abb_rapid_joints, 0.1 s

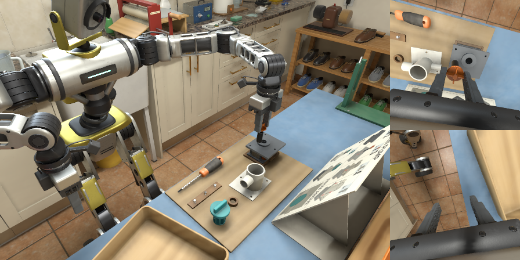R joints 125 61 -123 125 -77 79 -31, 352 -240 960, 0 1 -100, 100 -1 0, 59. L joints 97 56 -92 84 93 -94 28, 495 340 966, 0 0 -100, 0 100 0, 33. Torso joints 380. Base. Camera 881 -318 1494, -59 55 -60, 69 73 -1
T_ROB_R: MoveAbsJ [124.8,60.7,-122.6,125.3,-77.2,79.4,-30.9], vmax, fine, tool0;
T_ROB_R: g_MoveTo 59.5;
T_ROB_L: MoveAbsJ [96.9,56.0,-92.3,84.1,93.4,-93.6,28.3], vmax, fine, tool0;
T_ROB_L: g_MoveTo 33.2;
Set_torso [379.8];
Set_base [0.0,0.0,0.0];

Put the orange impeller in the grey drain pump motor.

T_ROB_L: MoveAbsJ [96.5,58.3,-92.1,84.4,92.9,-93.7,26.3], vmax, fine, tool0;
T_ROB_L: g_MoveTo 23.3;
